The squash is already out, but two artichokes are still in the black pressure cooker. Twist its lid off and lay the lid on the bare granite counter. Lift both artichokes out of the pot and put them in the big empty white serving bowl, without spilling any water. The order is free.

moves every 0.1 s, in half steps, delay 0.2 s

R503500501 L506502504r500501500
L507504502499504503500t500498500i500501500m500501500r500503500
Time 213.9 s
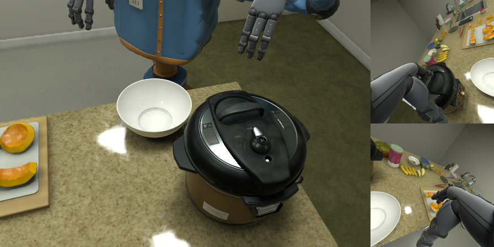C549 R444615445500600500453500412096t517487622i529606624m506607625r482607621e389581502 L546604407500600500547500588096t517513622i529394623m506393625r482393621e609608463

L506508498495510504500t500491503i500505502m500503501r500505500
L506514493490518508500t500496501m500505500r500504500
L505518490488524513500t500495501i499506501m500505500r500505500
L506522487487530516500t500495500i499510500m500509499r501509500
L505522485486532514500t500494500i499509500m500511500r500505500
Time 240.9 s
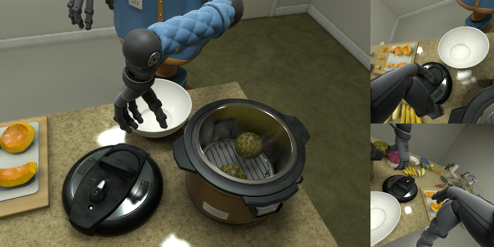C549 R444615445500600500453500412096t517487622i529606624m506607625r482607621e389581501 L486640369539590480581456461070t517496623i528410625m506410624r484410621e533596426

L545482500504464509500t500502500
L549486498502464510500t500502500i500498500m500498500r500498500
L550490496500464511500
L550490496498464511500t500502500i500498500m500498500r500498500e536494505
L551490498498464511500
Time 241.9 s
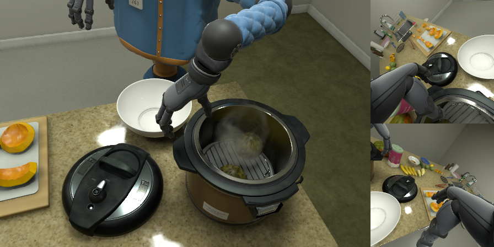C549 R444615445500600500453500412096t517487622i529606624m506607625r482607621e389581501 L510633366526597504594474523080t516502623i528405625m506405624r483405621e565595430

L552492497500464511500i500499500
L551494498499464509500t500501500i500499500m500498500r500498500
L551498498497464508500m500499500
L552502497494464507500t500501500i500499500m500499500
L552504497494462507500m500499500
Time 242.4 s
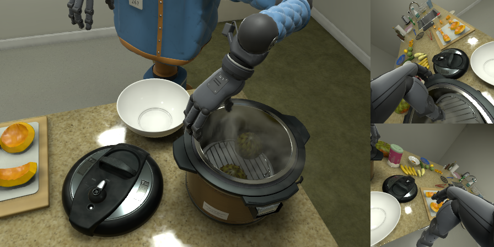C549 R444615445500600500453500412096t517487622i529606624m506607625r482607621e389581502 L522631365514599509582483555084t517504623i528403625m506403624r483402621e579597436

L551506498493462505500t500502500i500499500r500499500
L551506498495464504500m500499500e521500516
L551506498495464504500i500499500m500498500r500498500
L551506498493464505500
L551508498493464505500t500501500i500499500
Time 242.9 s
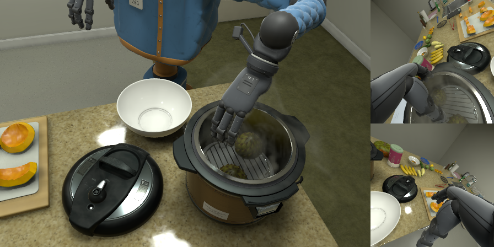C549 R444615445500600500453500412096t517487622i529606624m506607625r482607621e389581502 L535632364507600507558490581088t517506623i528401625m506401625r483401621e591599444

L551508500493464505500
L551508498493464505500i500499500m500499500r500499500
L549506498495464504500
L544506498495468504500t500501500m500499500r500499500
L534504500494476502500
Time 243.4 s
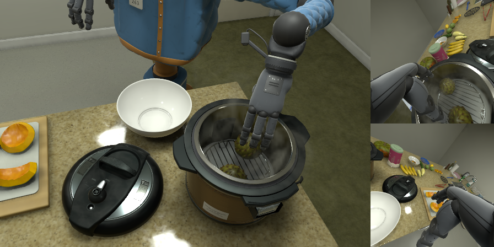C549 R444615445500600500453500412096t517487622i529606624m506607625r482607621e389581502 L548634363501600502527498596091t516507623i528400625m506400625r483400621e599603450

L522504500498486501500
L511502502500494500500
L507502502500498500500
hold
hold
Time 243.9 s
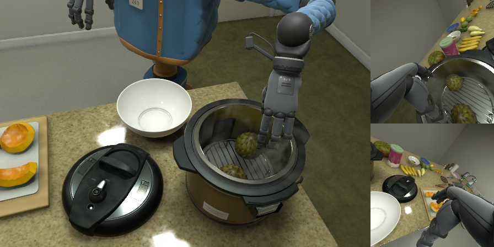C549 R444615445500600500453500412096t517487622i529606624m506607625r482607621e389581502 L553635363500600500515500599092t516508623i528400625m506399625r483399621e601605452

L503506507500494500500
L503514514500484500500
L503522525500476500500
L504528533501470502500
L503534535501466502500
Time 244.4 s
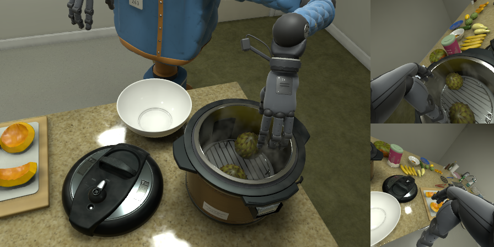C549 R444615445500600500453500412096t517487622i529606624m506607625r482607621e389581502 L552637366500600500504500600092t516508623i529400625m506399625r483399621e602606454

L503538535500466500500
L503550531500470500500
L503562525500476500500
L504574516500486500500
L502582506
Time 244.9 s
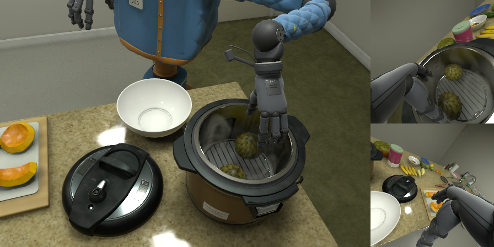C549 R444615445500600500453500412096t517487622i529606624m506607625r482607621e389581502 L552650374500600499476500597092t516508623i528400625m506399625r483399621e604609456

L503576501
L503566501
L504550500
L505536502
L503520503
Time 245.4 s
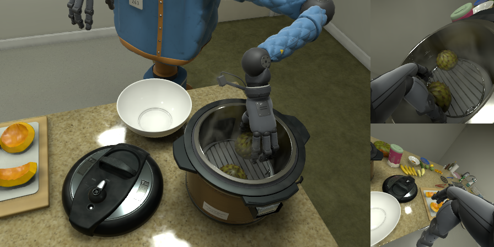C549 R444615445500600500453500412096t517487622i529606624m506607625r482607621e389581501 L552668374500600500474500596092t516508623i528400625m506399625r483399621e604611456

hold
hold
Lt500495500i500503500m500503500r500503500
L504500500t500493500i500505500m500505500r500505500
Li500505500m500505500r500505500
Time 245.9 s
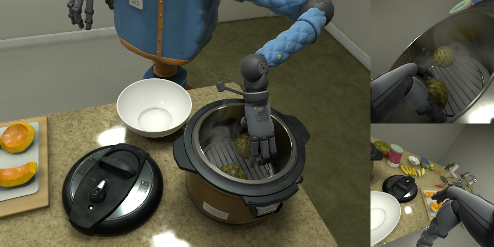C549 R444615445500600500453500412096t517487622i529606624m506607625r482607621e389581502 L552671375500600500474500596090t516507623i528401625m506400625r483400621e604612456

Lt500497500i500505500m500505500r500505500
Lt500500501i500505500m500505500r500505500
Lt500501500i500505500m500505500r500505500
Li500505500m500505500r500505500
Li500505500m500505500r500505500
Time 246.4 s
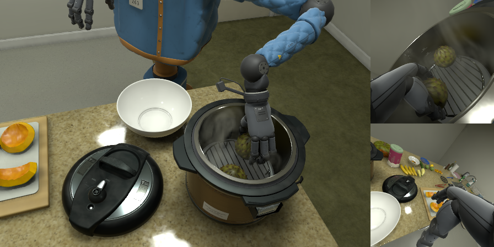C549 R444615445500600500453500412096t517487622i529606624m506607625r482607621e389581502 L552671375500600500474500596077t516502624i528409625m506408624r483408621e604612456

Li500505500m500505500r500505500
Li500499500m500505500r500505500
Lm500505500r500505500
Lt501493501i500503500m500501500r500504500
Lt501486502i499507500m500501500
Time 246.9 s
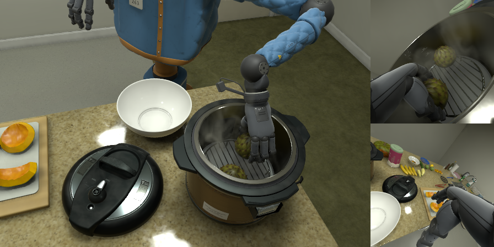C549 R444615445500600500453500412096t517487622i529606624m506607625r482607621e389581502 L552671374500600500474500596075t516504623i527412625m506414625r484416621e604612456

Lt501481502i499510500m500503500
Lt500482501m500505499
Li499509500m500506499
hold
hold
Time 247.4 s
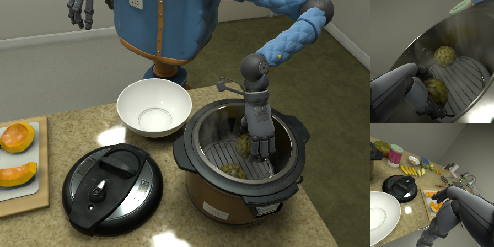C549 R444615445500600500453500412096t517487622i529606624m506607625r482607621e389581502 L552671375500600500474500596069t516499624i527414625m506413625r484418621e604612456

hold
hold
hold
L502502499
hold
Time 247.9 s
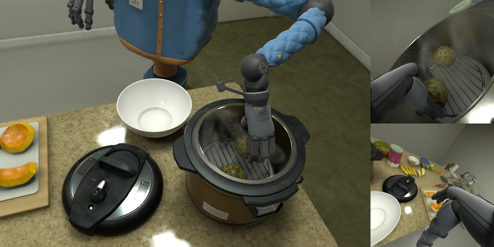C549 R444615445500600500453500412096t517487622i529606624m506607625r482607621e389581501 L552671375500600500474500596069t516499624i527414625m506413625r484418621e604612456

hold
L504502500
hold
L504492500
L504474500
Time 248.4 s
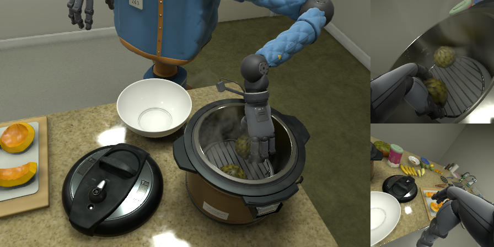C549 R444615445500600500453500412096t517487622i529606624m506607625r482607621e389581501 L552671374500600500474500597069t516499624i527414625m506413625r484418621e604612455

L503450501
Re489508504 L503432503500500500500t502485501i499509500e488480485
L503418503
L504406500500504500500
L503402503502506499500
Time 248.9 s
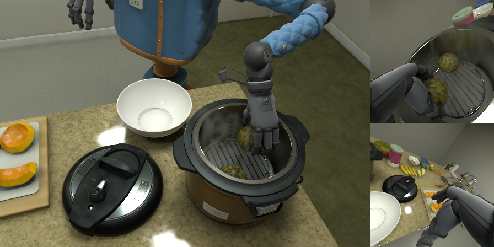C549 R444615445500600500453500412096t517487622i529606624m506607625r482607621e389581502 L552656374500600499474501596069t516499624i527414625m506413625r484418621e604609456

L501396504500506500500
L485410516500512500500
L456436536500520500500
L435462553500524500500
L427484562500528500500
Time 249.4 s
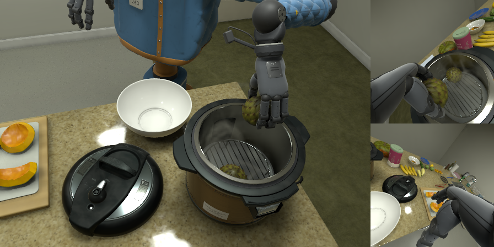C549 R444615445500600500453500412096t517487622i529606624m506607625r482607621e389581502 L547633378500600500484500599069t516499624i527414625m506413625r484418621e603606455

L424496565500528500500
L423500566501528502500e476478477
L421500567503530501500
L423498566502530499500
L423502566500528500500
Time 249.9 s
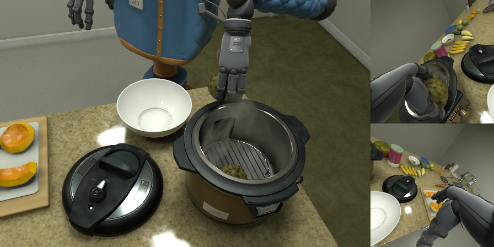C549 R444615445500600500453500412096t517487622i529606624m506607625r482607621e389581502 L525631395500600500511500599069t516499624i527414625m506413625r484418621e601603453

L423506566501528502500
L426516563501532502500
L431534561501534502500e455480466
L441556553501532502500
L456574541501532502500
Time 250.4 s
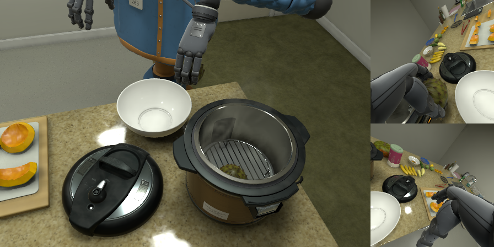C549 R444615445500600500453500412096t517487622i529606624m506607625r482607621e389581502 L503635412500600500539500592069t516499624i527414625m506413625r484418621e594599446

L467590530500530500500
L476598522500528500500
L481596518501526502500
L485590516501524502500e472522478
L489574515500520500500
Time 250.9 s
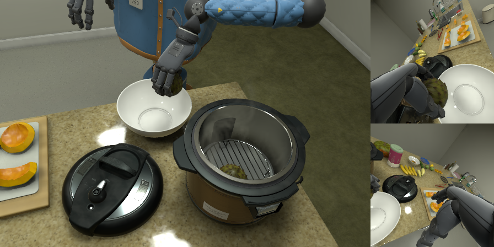C549 R444615445500600500453500412096t517487622i529606624m506607625r482607621e389581501 L493659420500600500563500578069t516499624i527414625m506413625r484418621e590605442

L493552509500514500500
L498530505
hold
L504500500498500501500
hold
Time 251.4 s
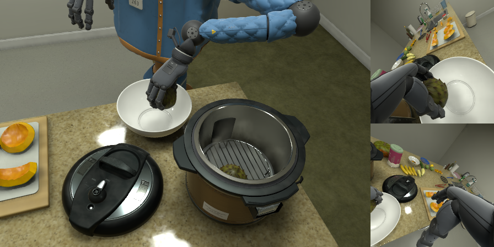C549 R444615445500600500453500412096t517487622i529606624m506607625r482607621e389581502 L490671422500600500571500571069t516499624i527414625m506413625r484418621e588608440

hold
L504514500
L504532500
L504552500
L504564500
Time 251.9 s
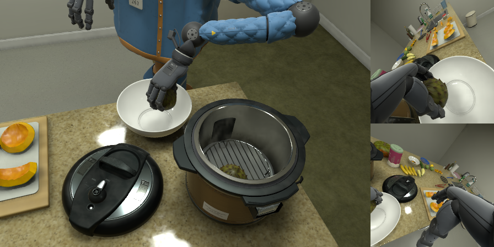C549 R444615445500600500453500412096t517487622i529606624m506607625r482607621e389581502 L490674422500600500571500571069t516499624i527414625m506413625r484418621e587610440

L503568503
L503562503t500486501e471520481
L504550500e472516483
L504536500e475516486
L503528503e475512486
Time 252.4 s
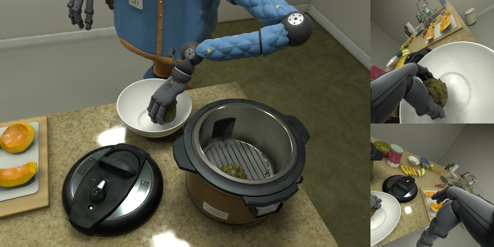C549 R444615445500600500453500412096t517487622i529606624m506607625r482607621e389581502 L490691422500600500571500571069t516499624i527414625m506413625r484418621e584616438

L503522501t501489501i500507500m500504500
L503514501t500496500i500502500m500501500
Lt500501500i500499500m500499500r500499500
Lt500501500i500499500m500499500r500498500
Lt500502500i500498500m500498500r500497500
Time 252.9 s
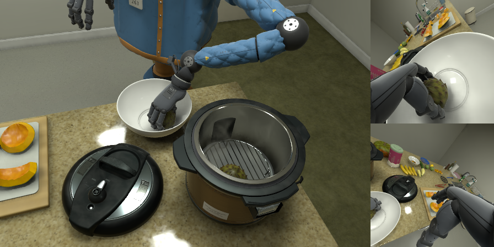C549 R444615445500600500453500412096t517487622i529606624m506607625r482607621e389581502 L490696422500600500571500571072t516501624i527413625m506412625r484418621e583618437

Lt500502500i500498500m500498500r500497500
Lt500505500i501492500m500493500r499493500
Lt500505500i501490500m500491500r499488500
Lt501502500r499488500
Lt501499500r499492500
